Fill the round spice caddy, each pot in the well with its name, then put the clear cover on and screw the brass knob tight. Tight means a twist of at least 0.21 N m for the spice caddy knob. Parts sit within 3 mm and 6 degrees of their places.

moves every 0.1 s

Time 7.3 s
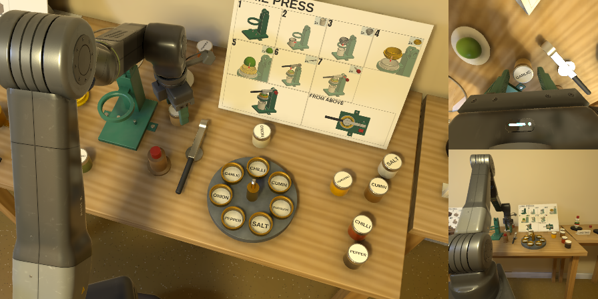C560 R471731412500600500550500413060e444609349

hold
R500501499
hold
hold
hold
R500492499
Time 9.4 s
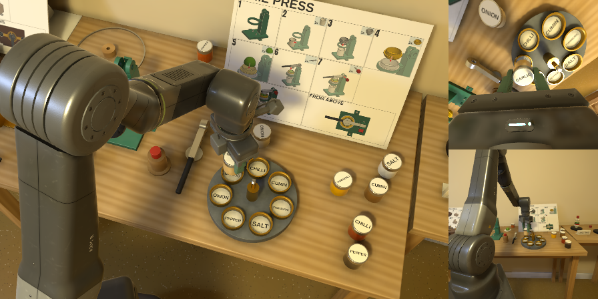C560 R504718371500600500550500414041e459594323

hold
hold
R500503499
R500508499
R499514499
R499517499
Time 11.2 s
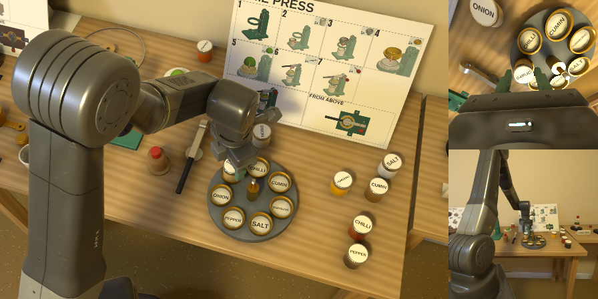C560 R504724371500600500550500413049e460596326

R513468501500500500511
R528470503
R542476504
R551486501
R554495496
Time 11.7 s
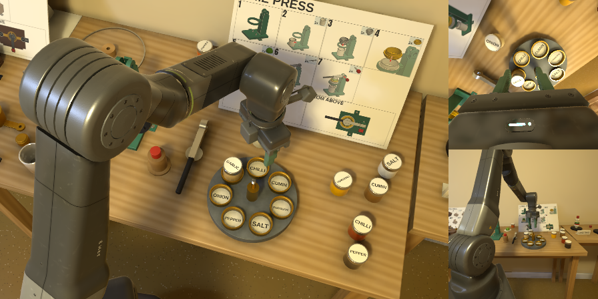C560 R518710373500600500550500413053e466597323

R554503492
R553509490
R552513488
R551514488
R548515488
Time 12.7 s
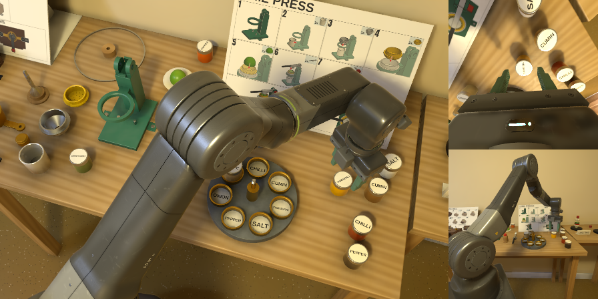C560 R565722365500600500550500413060e495616328

hold
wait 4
R498499499
hold
hold
hold
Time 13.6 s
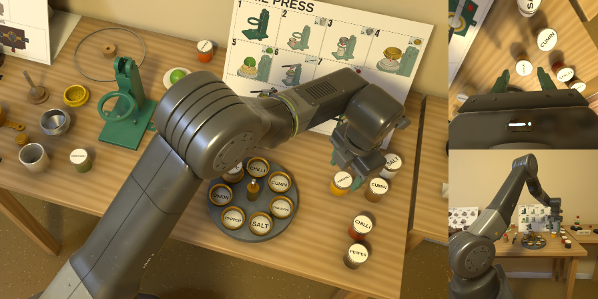C560 R565722365500600500550500413060e494616328

R499503499
R500509499
R500516499
R500520499500500500469
R500517499
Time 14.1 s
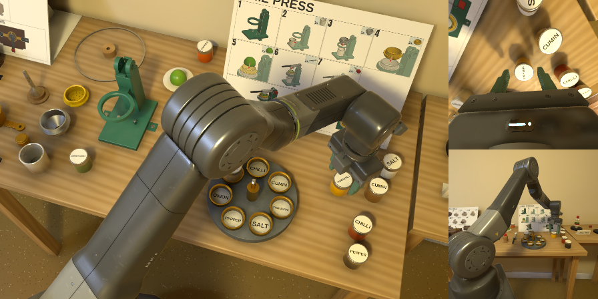C560 R565728365500600500550500413060e496619329

R499512498
R499506498
hold
hold
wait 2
R499496499
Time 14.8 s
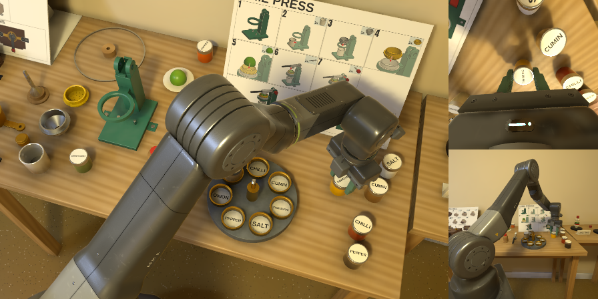C560 R565731365500600500550500413041e497620330

R497488498
R489474495
R479466490
R469464486
R461468483
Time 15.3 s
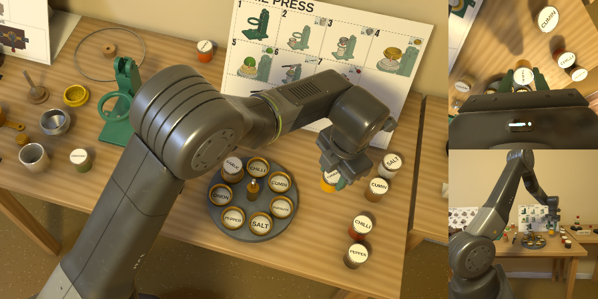C560 R557719361500600500550500414041e488609324

R456474481
R454482479
R455495480
R460507482
R474513488
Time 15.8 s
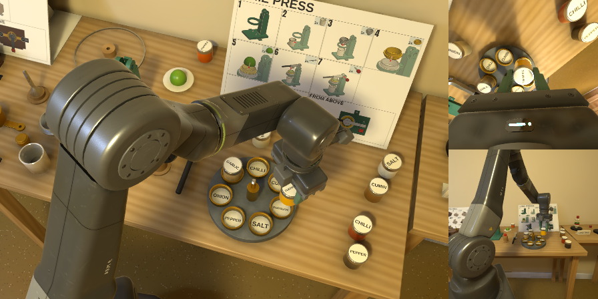C560 R532714351500600500550500414041e472595315

R488512494
R496507498
hold
R499499499
hold
R499500499
R500504499
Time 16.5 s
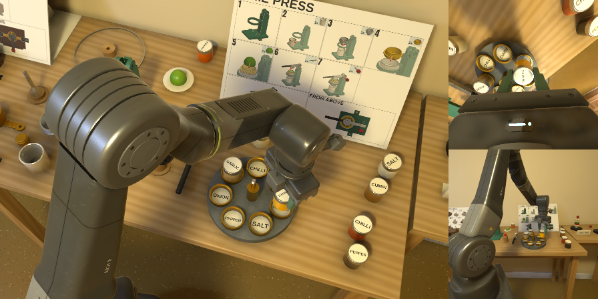C560 R530717350500600500550500413041e472595315

R500509499
R500514499
R499517498
R499516499
R500511499501500500514
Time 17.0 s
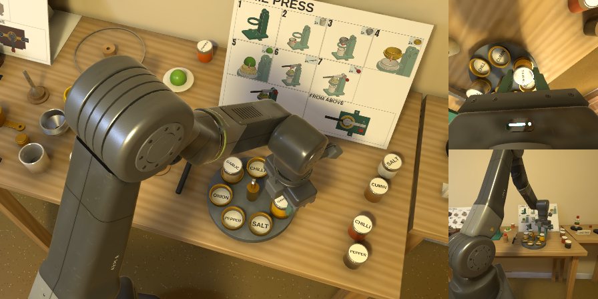C560 R531724350500600500550500413041e475598319

R500506499501500500508
hold
hold
R499499499
hold
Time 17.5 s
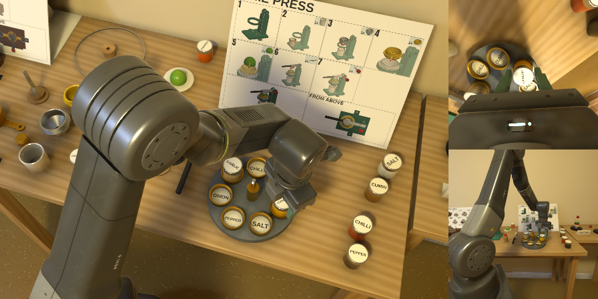C560 R531726350500600500550501413049e476599319

hold
hold
R499493499
R500486499
R503477500
R509472501500500500511
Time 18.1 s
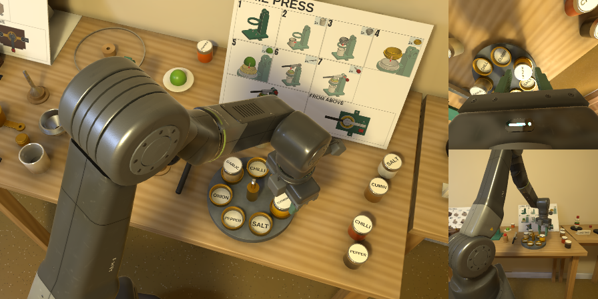C560 R532719350500600501550501413049e474597317

R522473504
R536478507
R545485509
R548491509
R549497509
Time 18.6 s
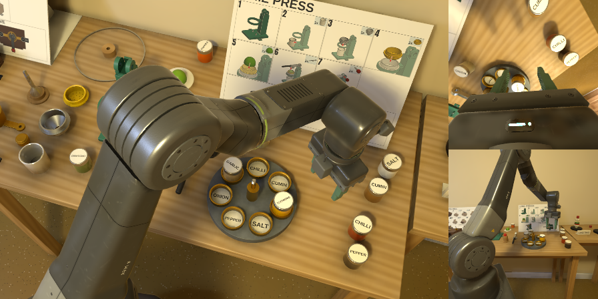C560 R554710355499600500550501413060e482602318

R549503509
R549510509
R547515509500500499500
R542518507
R535519506
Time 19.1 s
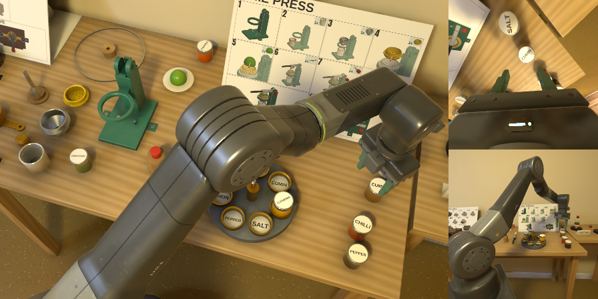C560 R579718360499600500550500413060e500619325

R523516504
R511512502
R503506500
hold
hold
hold
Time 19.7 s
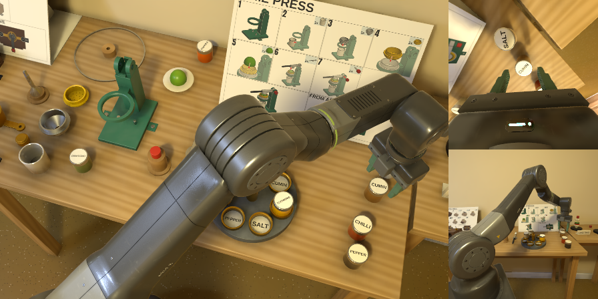C560 R584722361500600500550500413060e506627327

R499504500
R499509499
R499516499
R499520498500500500469
R499518499
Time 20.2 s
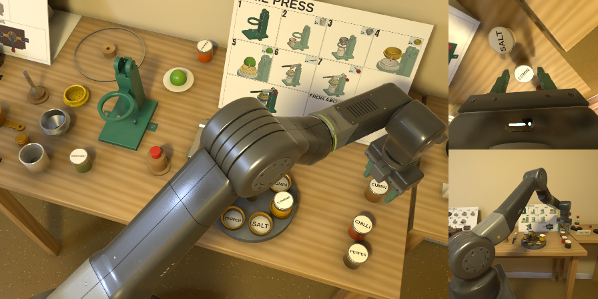C560 R584730361500600500550500413060e507629328

R499512499
hold
R499501499
hold
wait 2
R500492499
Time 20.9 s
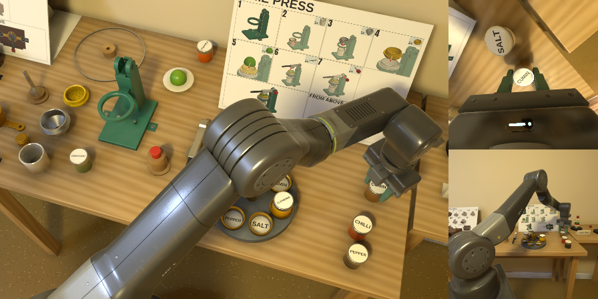C560 R584732361500600500550500413041e508631328

R497484499
R486477500500499500500
R472474501500498500500
R460473503500498500500
R452475503500497500500
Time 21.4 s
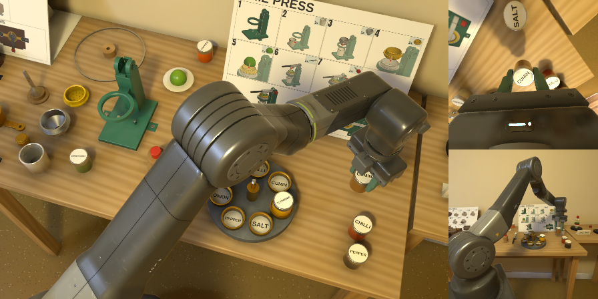C560 R570720362500600500552500415041e499619326

R448477504500496500500
R447479504500496501500
R447484503500496501500
R446491503500496501500
R448500503500496500500
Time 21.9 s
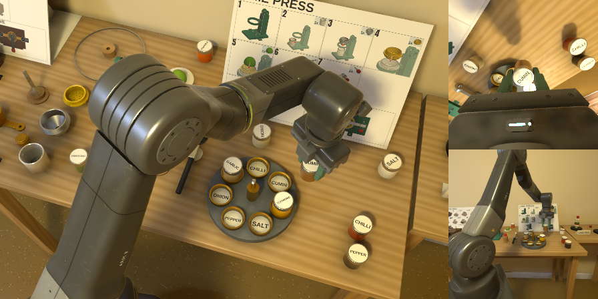C560 R542712364500600500559500419041e479602323

R454508502500497500500
R470513501
R485512500500499501500
R494507499
hold
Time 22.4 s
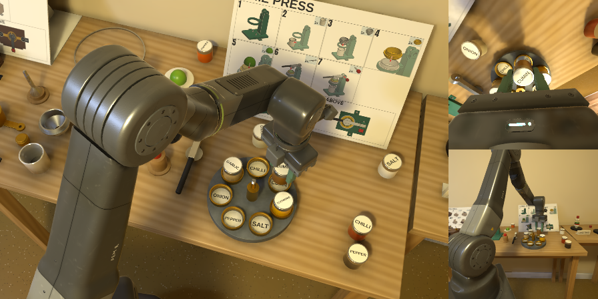C560 R530718365499600500561500421041e473600323

hold
hold
R500504499
R499509499
R499514499
R499516499
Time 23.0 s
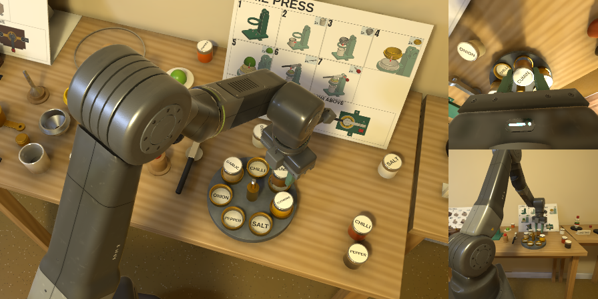C560 R530721365499600500561500421041e475601325

R500515499
R500511499501500499515
R499505498500500499508
R499500498500500500500
R499500499
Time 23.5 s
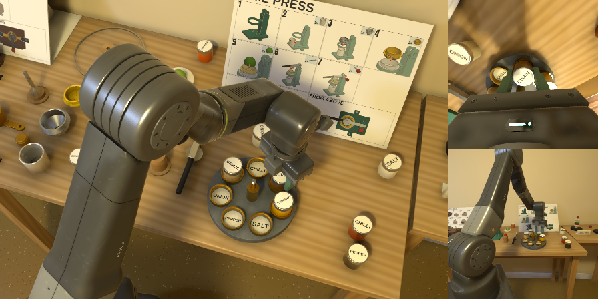C560 R530727365500600500561500421052e476603327

hold
hold
hold
hold
R500493499
R500486499
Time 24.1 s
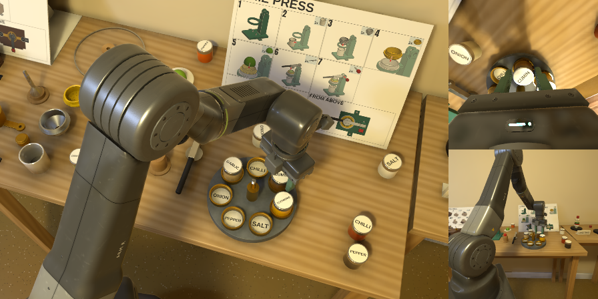C560 R530725365500600500561500421049e476603327

R502478499
R508475500500500500511
R522477503
R535482505
R544486506
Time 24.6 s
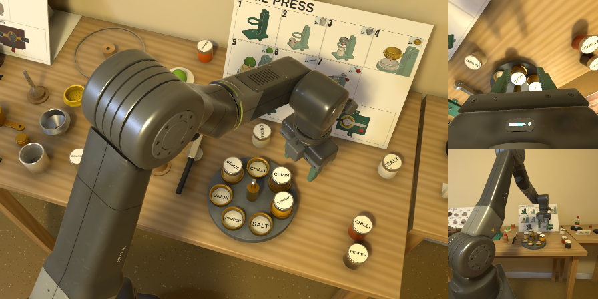C560 R539715366500600500561500421060e478602324

R547488507
R548491507
R549495507
R549502507
R548508507
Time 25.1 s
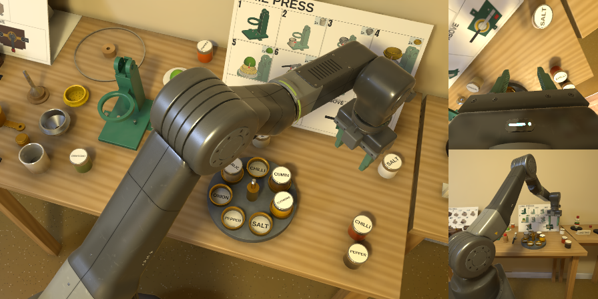C560 R569713372499600500561500421060e493616329

R547512507
R546513507
R543513506
R537513505
R525512503
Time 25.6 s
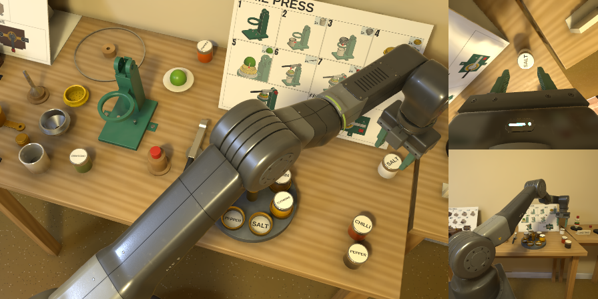C560 R592720375499600500561500421060e510640335

R513510501
R504505500
hold
hold
hold
R499503499
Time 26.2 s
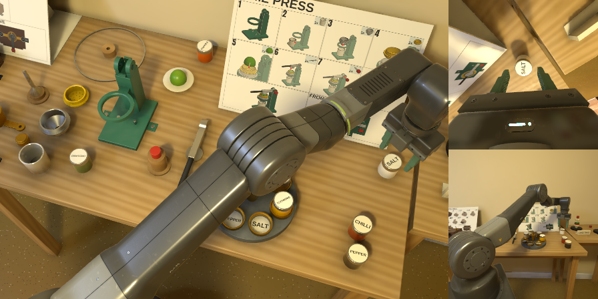C560 R594722376500600500561500421060e512645336

R500508499
R500516499
R499520499500500500469
R499518499
R499511499
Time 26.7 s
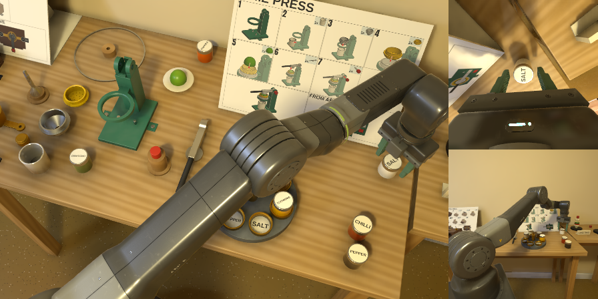C560 R594731376499600500561500421060e514649336

R499505499
hold
hold
hold
hold
R499492499
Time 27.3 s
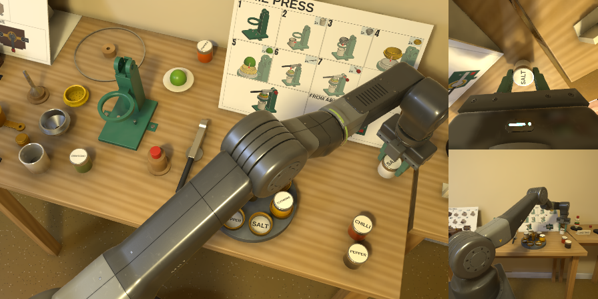C560 R594732376500600500561500421041e514649337

R499484499
R499472499
R499465498
R500469498
R500479499
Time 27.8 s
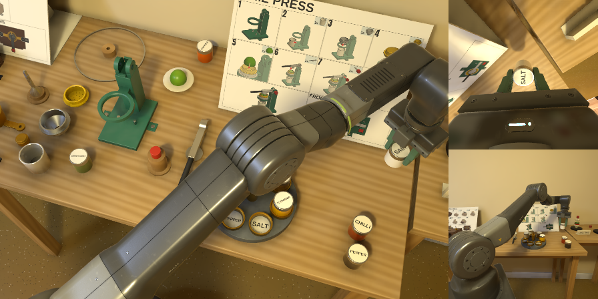C560 R594718376500600500561500421041e512644335

R499490499
hold
hold
hold
R494497497
R488495493
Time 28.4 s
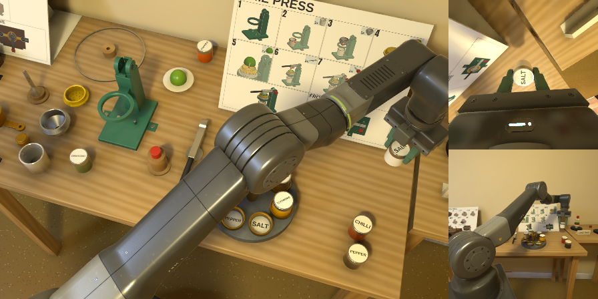C560 R593716375499600500561500421041e511643335

R477492488
R466492483
R459490479
R455490477
R454490477
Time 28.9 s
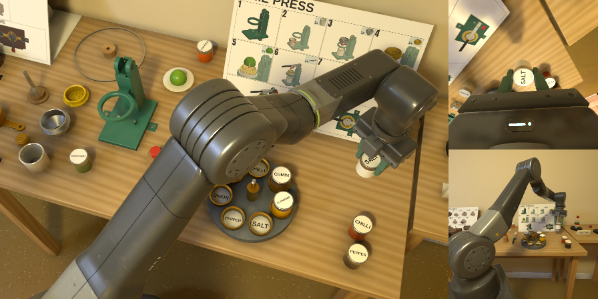C560 R573712365500600500561500421041e498619328

R454491477
R454491477
R454491477
R454491477
R454491478
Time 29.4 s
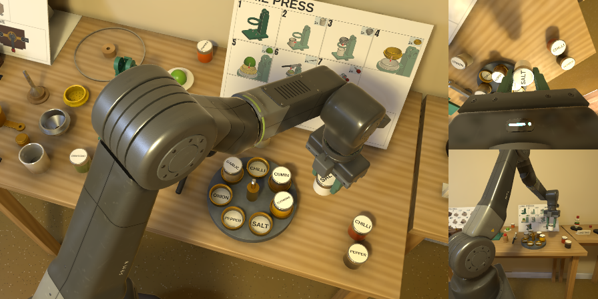C560 R548708353500600500561500421041e481601317

R454493478
R454496477
R454501478
R455506481
R464515485
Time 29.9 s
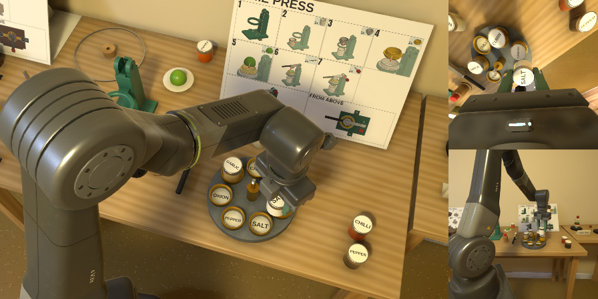C560 R526708343500600500561500421041e465590307

R475523490
R487522494
R495515498
R498507499
hold
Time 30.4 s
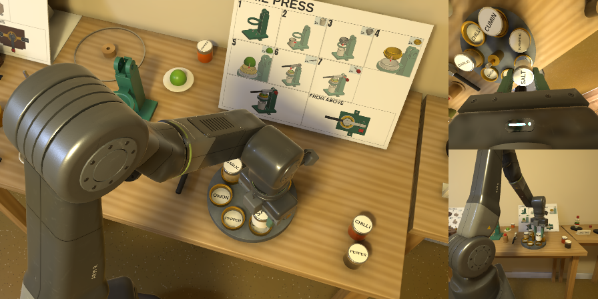C560 R519718340499600500561500421041e465591309

hold
hold
R500504499
R500509500
R500514500
R500517499
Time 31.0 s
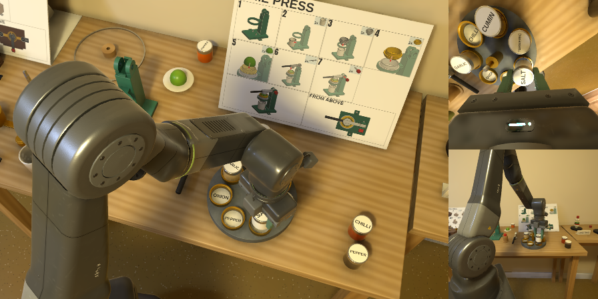C560 R519720341500600500561500421041e467592311

R500516499
R499511499501500500514
R499505499501500500508
R500501499
hold
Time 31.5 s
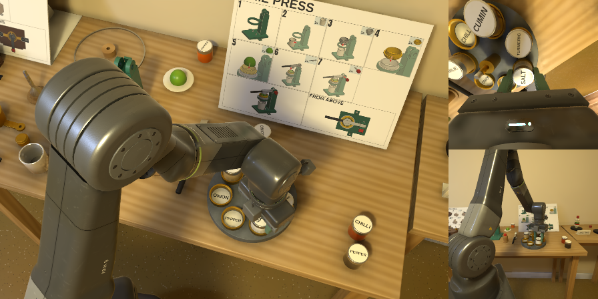C560 R519727340499600500561501421041e470594314

hold
hold
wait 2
R499493499
R500487499
R502478499
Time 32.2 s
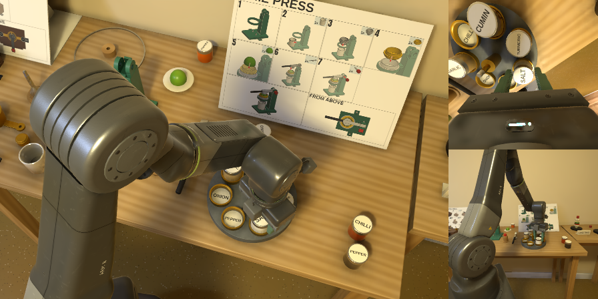C560 R519724340499600501561501421049e469593313

R506473497500500500511
R518473492
R532477487
R541484484
R545490483
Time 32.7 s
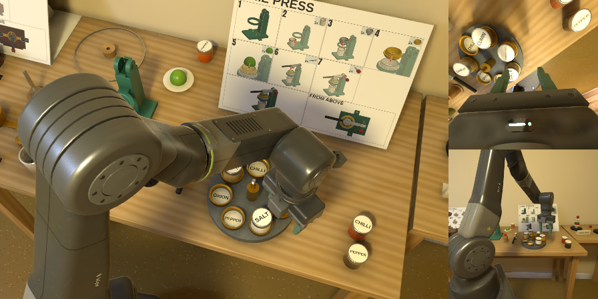C560 R532712336499600501561501421060e470591306

R546497482
R546502482
R545508483
R543513483
R538518485
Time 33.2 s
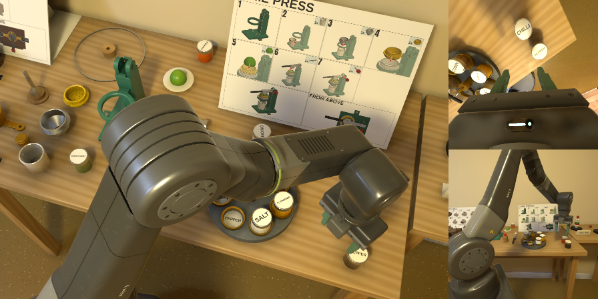C560 R557714327499600501561501421060e487600306

R531519487
R519516492
R509512496
R502507499
hold
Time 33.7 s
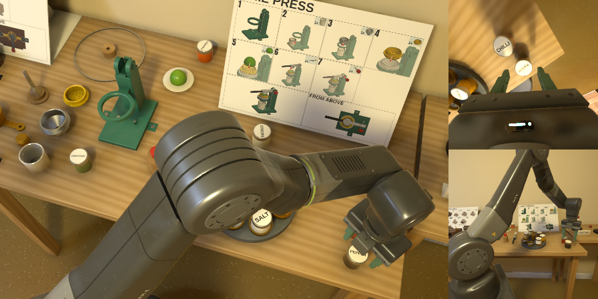C560 R567722323499600500561501421060e496606307

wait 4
R499499500
hold
hold
R499504500
R499509499
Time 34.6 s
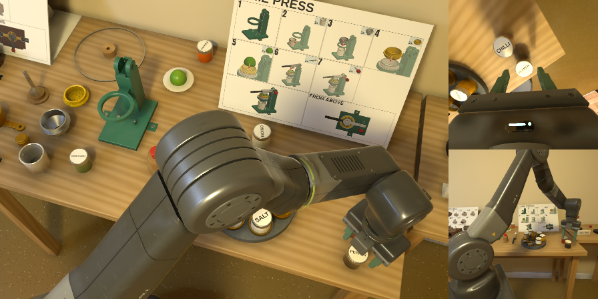C560 R567723323499600500561501421060e496607307

R499516499
R500520499500500499469
R500518499
R499512500500500500500
R499505500
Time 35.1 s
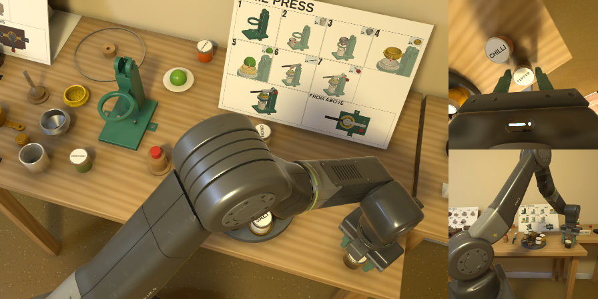C560 R567732323500600500561500421052e500611309

hold
hold
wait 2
R499493499
R498486500
R489479503
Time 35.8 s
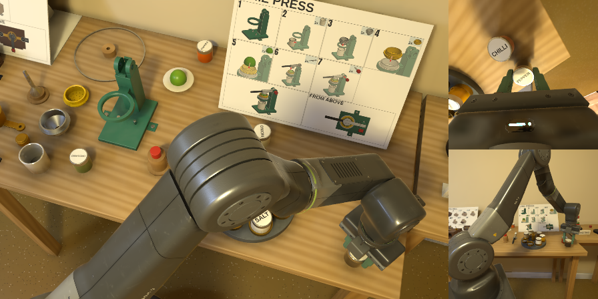C560 R566728324500600500561500421041e499609309

R478475506500499500500
R466474510500498500500
R457476513500498500500
R454478515500497500500
R453479515500497501500
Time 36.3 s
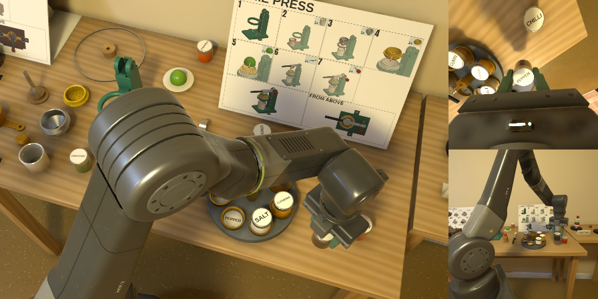C560 R546716330500600500564500423041e482597307

R453481514500497501500
R452482514500497500500
R451484515500497500500
R451488516500497501500
R451494516500497501500
